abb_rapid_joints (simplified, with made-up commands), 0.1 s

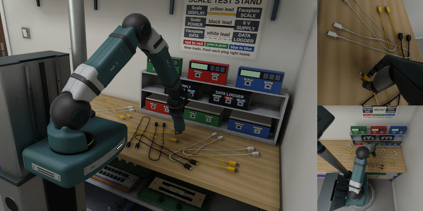R joints -73 41 103 28 122, 203 536 40, -36 56 -74, 55 -52 -66, 4, tips 15 33 125, 16 60 126, 7 44 67. Torso joints 638. Base. Camera 551 -457 584, -39 84 -37, 90 44 5
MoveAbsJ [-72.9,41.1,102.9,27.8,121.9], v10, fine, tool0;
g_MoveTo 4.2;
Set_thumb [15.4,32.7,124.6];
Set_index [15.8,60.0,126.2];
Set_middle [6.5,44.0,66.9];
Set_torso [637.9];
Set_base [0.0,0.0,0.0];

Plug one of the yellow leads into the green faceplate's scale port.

MoveAbsJ [-72.6,39.4,112.1,6.9,111.8], v1000, fine, tool0;
g_MoveTo 0.0;
Set_thumb [15.5,38.1,123.0];
Set_index [16.5,53.9,124.5];
Set_middle [6.5,44.1,66.3];
